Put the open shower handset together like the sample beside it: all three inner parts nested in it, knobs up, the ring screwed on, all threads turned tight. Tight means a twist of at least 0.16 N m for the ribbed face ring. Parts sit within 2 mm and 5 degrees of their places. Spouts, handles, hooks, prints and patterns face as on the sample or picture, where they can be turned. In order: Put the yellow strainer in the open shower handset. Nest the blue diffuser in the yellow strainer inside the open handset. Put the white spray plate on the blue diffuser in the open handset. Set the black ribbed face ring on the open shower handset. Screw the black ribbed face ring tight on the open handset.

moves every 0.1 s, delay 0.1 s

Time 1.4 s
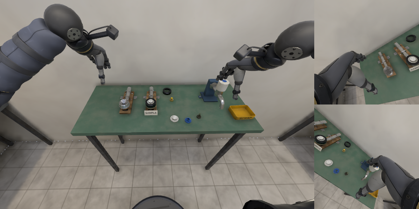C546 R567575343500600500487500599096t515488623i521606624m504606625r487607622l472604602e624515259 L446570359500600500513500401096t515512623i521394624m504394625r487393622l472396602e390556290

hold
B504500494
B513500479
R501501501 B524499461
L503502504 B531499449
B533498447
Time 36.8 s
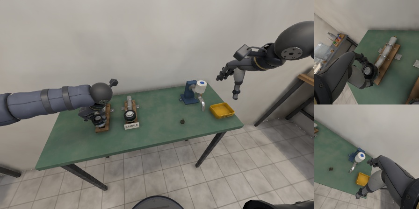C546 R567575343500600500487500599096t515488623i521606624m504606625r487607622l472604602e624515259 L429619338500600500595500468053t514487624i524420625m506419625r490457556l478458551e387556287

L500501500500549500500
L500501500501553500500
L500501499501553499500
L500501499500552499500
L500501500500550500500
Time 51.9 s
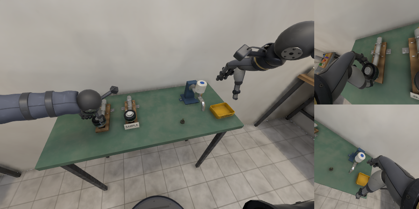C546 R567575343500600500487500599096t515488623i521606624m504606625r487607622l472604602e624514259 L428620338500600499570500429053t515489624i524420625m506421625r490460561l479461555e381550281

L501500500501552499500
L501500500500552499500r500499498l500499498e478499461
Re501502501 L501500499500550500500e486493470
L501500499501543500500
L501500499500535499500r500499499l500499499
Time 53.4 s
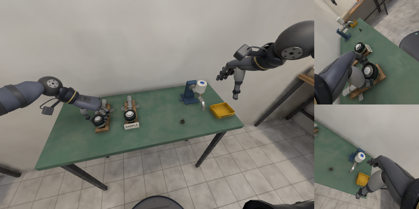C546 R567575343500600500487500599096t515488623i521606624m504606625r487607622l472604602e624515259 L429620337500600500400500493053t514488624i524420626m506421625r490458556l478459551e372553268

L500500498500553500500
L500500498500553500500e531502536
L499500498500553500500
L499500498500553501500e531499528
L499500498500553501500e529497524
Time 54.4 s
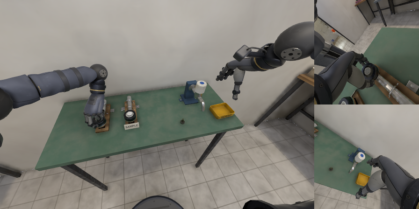C546 R567575343500600500487500599096t515488623i521606624m504606625r487607622l472604602e624515259 L428620337500600500529500596054t515490624i524421625m505422626r490457556l478459551e399553297

L499500500500509500500t499502500i500497500m500497500
Lt500503500i500496500m500496500
Lt500505500i500494500m500493500r500501502l500501501
Lt500503500i500495500r500501503l500501503
Lt501500500m501496500r500501507l501503504
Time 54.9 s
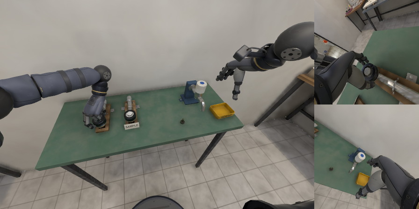C546 R567575343500600500487500599096t515488623i521606624m504606625r487607622l472604602e624515259 L428620337500600500542500591065t514495625i524414626m506415626r490459557l478459552e400552297

Lm501499500l501501505
L501500500r500500504
Lt500499500r500500502l500500502
Lr500500502l500500502
Lr500500502
Ll501500502
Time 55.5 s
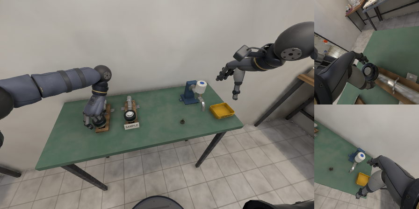C546 R567575343500600500487500599096t515488623i521606624m504606625r487607622l472604602e624515259 L428620337500600500542500591066t515494624i524413625m507413626r490460565l478461558e400552297

L500500500500498500500
L500500500500487500500
L500500500500474500500e497502498
L500500500500460500500
L500499500500451500500
L500500500500447500500e479504485
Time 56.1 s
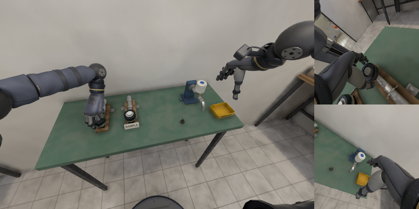C546 R567575343500600500487500599096t515488623i521606624m504606625r487607622l472604602e624515259 L429620337500600500506500600066t515494624i524413625m507413626r490460566l479461559e398553296

L500500500500447500500
L500499500500447499500
L500500500500447499500e467501468
L500500500500446500500
L500499500500446500500e468496461
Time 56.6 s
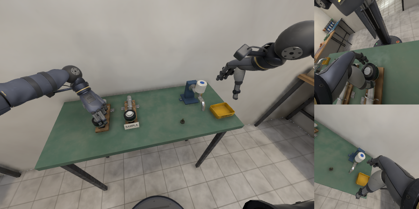C546 R567575343500600500487500599096t515488623i521606624m504606625r487607622l472604602e624515259 L429620337500600500419500559066t515494624i524413625m507413626r490460566l479461559e384555284

L500499500501447500500
L500499500501448500500e476492462
L500500500501452499500
L500499500501457500500e488483474
L500500500500462500500
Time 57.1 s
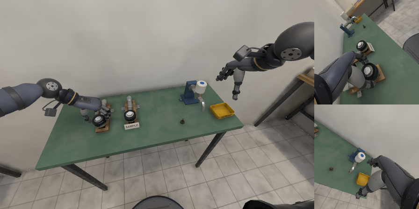C546 R567575343500600500487500599096t515488623i521606624m504606625r487607622l472604602e624515259 L429620338500600499406499466066t515494624i524413625m507413626r490460566l479461559e370553265

L501499500500466500500e498480490
L501500499500469500500e498487492
L501500499500470499500e497500493
L500501500500469499500e497509496
L499500500500467500500
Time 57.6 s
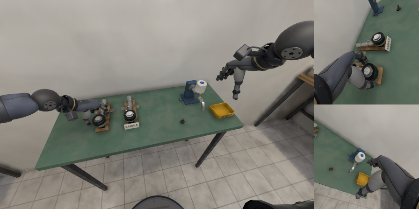C546 R567575343500600500487500599096t515488623i521606624m504606625r487607622l472604602e624515259 L429620337500600499445500416066t515494624i524413625m507413626r490460566l479461559e368545259

L499499501500466501500
L500499501500462500500
L500500501500456500500
L500500501500451500500e518499534
L500500501500448500500
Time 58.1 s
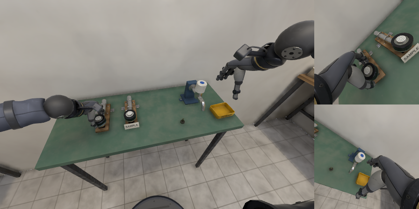C546 R567575343500600500487500599096t515488623i521606624m504606625r487607622l472604602e624515259 L429620338500600499511499401066t515494624i524413625m507413626r490460566l479461559e370549264

L500500500500446501500e530500544
L500501500499446501500
L500501500499451500500t500495500i500505500m500505500e531501535
L500501499499461500500
L500499499499475501500i500505500m500505500
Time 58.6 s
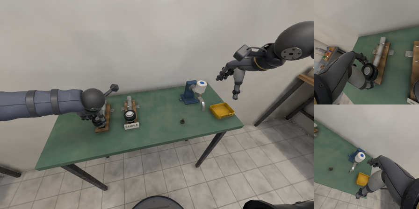C546 R567575343500600500487500599096t515488623i521606624m504606625r487607622l472604602e624515259 L428620338501600501588500453064t515493624i524414625m507414626r490460566l479461559e385549285

Lt500496500i500505500m500505500
Lt500501500i500505500m500506500
L500501499500502500500t500496500i499502500m500502499
L500501499500504500500t501485498i499506499m500506498r500500498l500499498
L501500500500505500500t501475496i499510498m499510497r500500497l500500497
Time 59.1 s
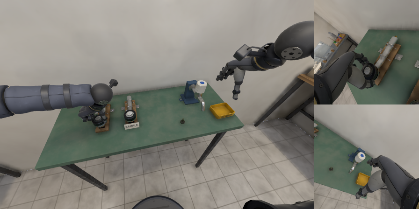C546 R567575343500600500487500599096t515488623i521606624m504606625r487607622l472604602e624515259 L428620338500600500596500473056t515491624i524419626m507419626r490460566l479461559e389550288

L500500500500510500500t501473495i499512498m499512497
L500500500500520499500t501473495i499515498m500514497r500500497l501500497
L499499500500533499500r500500497
L500499501500545500500l501499498e474493470
L500499501500551500500t501473495r500500497l500499498
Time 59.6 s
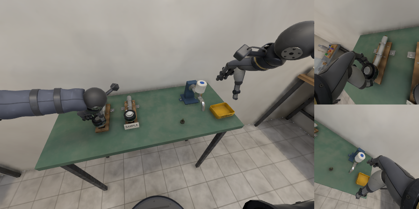C546 R567575343500600500487500599096t515488623i521606624m504606625r487607622l472604602e624515259 L428620338500600500583500444052t515488624i524420625m506420625r490460562l479461555e383549283

L500499500500553499500
L500499500501551499500r500499497l500500498e475501459
L501499500501547500500
L501499500500543500500r500499498l500499498e488494475
L501499500500538499500
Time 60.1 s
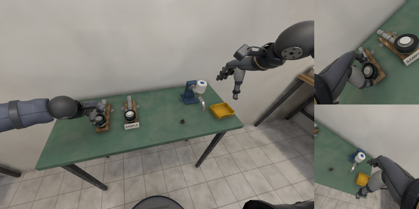C546 R567575343500600500487500599096t515488623i521606624m504606625r487607622l472604602e625515259 L429620338499600500503500400052t515488624i524421625m506420625r490459558l479460552e370548263

L501499500500533499500
L500499500500530500500r499499499l500499500e500495498
L500499500500529500500
L501499500500530500500e499510501
L501499500500530500500e499522503
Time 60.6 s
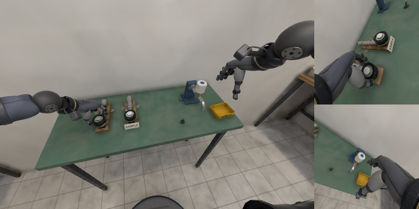C546 R567575343500600500487500599096t515488623i521606624m504606625r487607622l472604602e624515259 L429620338500600500444500417052t515488624i525421625m506420625r490458556l478458551e368546259

L500499500500531500500e501525507
Re501500500 L500499500500537500500e504528512
L501499499501544500500
L501499499501549500500
L501499499500553500500
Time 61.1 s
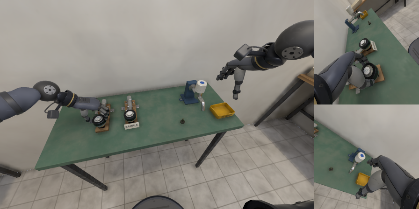C546 R567575343500600500487500599096t515488623i521606624m504606625r487607622l472604602e625515259 L429620338500600500405500469052t515488624i525421625m506420625r490458556l478458551e370559264

L501499499500554501500
L501500499500554501500e531501541
L501500499500554501500
L501499499500555501500e534494535
L500500499500555501500
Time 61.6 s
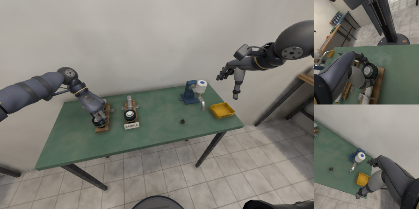C546 R567574343500600500487500599096t515488623i521606624m504606625r487607622l472604602e625515259 L429620337501600500423500563052t515488624i525421625m506421625r490458556l478458551e384561284

L500500499500554501500e529494524
L500499499501548502500e522486518
L500499499501540502500e517482512
L499500499500533501500
L499500500500528501500t496472494m500511497r500499499e509487505
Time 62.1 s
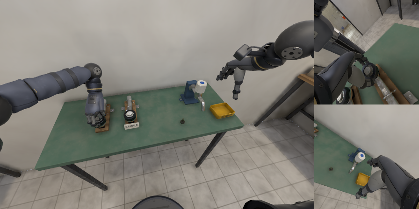C546 R567575343500600500487500599096t515488623i521606624m504606625r487607622l472604602e624515259 L429620337501600500503500600052t519488625i524421625m506422625r490458556l478458551e397556296

L499500500500524501500e507485503
L498500500500520501500t491472494m501510498
L500500500500513500500
L501499499500506500500t487473494m502512497
hold
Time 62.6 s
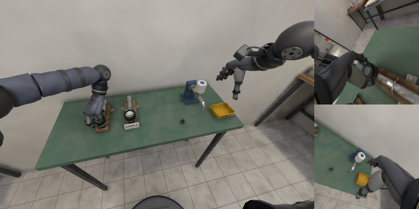C546 R567575343500600500487500599096t515488623i521606624m504606625r487607622l472604602e624515259 L429620337501600499540500592052t522488624i524420625m505421625r490457556l478458551e401552297

hold
hold
Lt490472494m501511497
L499499499501502500500
hold
hold
